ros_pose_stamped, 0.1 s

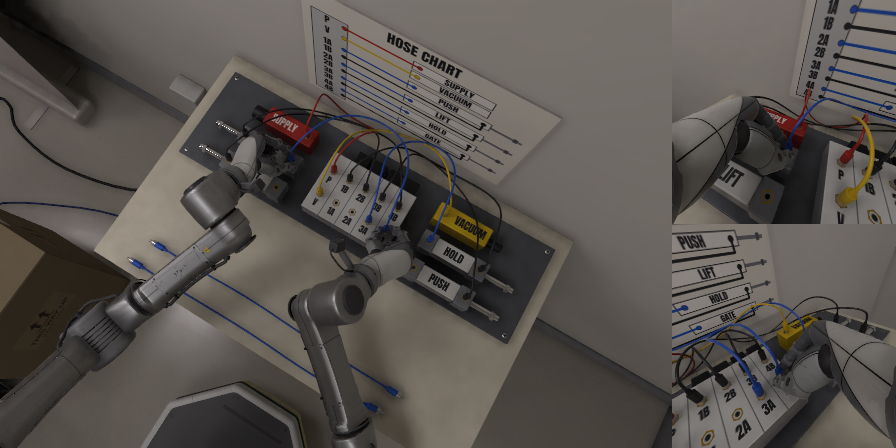R 776 -75 73, 54 38 -75, 57 -82 0, 0, tips 17 39 134, 18 61 135, 7 49 67, -11 47 60. L 807 177 67, 42 -51 -75, -77 -64 0, 0, tips 17 -40 134, 18 -62 136, 7 -49 67, -11 -47 60. Base. Camera 529 -104 1087, 20 12 -97, 51 -86 0
right_pose: {position: {x: 0.7758, y: -0.0746, z: 0.0730}, orientation: {x: -0.892, y: -0.282, z: -0.337, w: 0.105}}
right_gripper: {position: 0.0000}
right_thumb: {thumb_x: 0.0167, thumb_y: 0.0392, thumb_z: 0.1339}
right_index: {index_x: 0.0185, index_y: 0.0613, index_z: 0.1353}
right_middle: {middle_x: 0.0067, middle_y: 0.0486, middle_z: 0.0673}
right_ring: {ring_x: -0.0108, ring_y: 0.0466, ring_z: 0.0598}
left_pose: {position: {x: 0.8067, y: 0.1765, z: 0.0671}, orientation: {x: 0.847, y: -0.398, z: 0.320, w: 0.149}}
left_gripper: {position: 0.0000}
left_thumb: {thumb_x: 0.0169, thumb_y: -0.0404, thumb_z: 0.1337}
left_index: {index_x: 0.0177, index_y: -0.0625, index_z: 0.1356}
left_middle: {middle_x: 0.0074, middle_y: -0.0485, middle_z: 0.0673}
left_ring: {ring_x: -0.0107, ring_y: -0.0469, ring_z: 0.0604}
base: {forward: 0.0000, left: 0.0000, turn_left: 0.000}

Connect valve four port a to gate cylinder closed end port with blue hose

right_pose: {position: {x: 0.7765, y: -0.0747, z: 0.0755}, orientation: {x: -0.892, y: -0.282, z: -0.337, w: 0.104}}
right_thumb: {thumb_x: 0.0207, thumb_y: 0.0692, thumb_z: 0.1199}
right_index: {index_x: 0.0235, index_y: 0.0323, index_z: 0.1203}
right_middle: {middle_x: 0.0066, middle_y: 0.0486, middle_z: 0.0672}
right_ring: {ring_x: -0.0108, ring_y: 0.0466, ring_z: 0.0597}
left_pose: {position: {x: 0.8074, y: 0.1764, z: 0.0695}, orientation: {x: 0.847, y: -0.398, z: 0.320, w: 0.150}}
left_thumb: {thumb_x: 0.0199, thumb_y: -0.0734, thumb_z: 0.1177}
left_index: {index_x: 0.0237, index_y: -0.0285, index_z: 0.1176}
left_middle: {middle_x: 0.0073, middle_y: -0.0485, middle_z: 0.0671}
left_ring: {ring_x: -0.0107, ring_y: -0.0461, ring_z: 0.0613}
